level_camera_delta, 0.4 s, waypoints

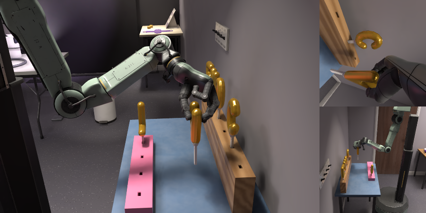R 96 365 783, -12 63 -77, 99 3 -13, 25, tips 19 33 148, 31 78 150, 8 78 150, -14 51 67. Base. Camera 670, -2 39 92, 100 4 0

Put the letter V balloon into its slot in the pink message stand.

R350546555500500501486t502523493i498489497m499489496r500500500 B500500500
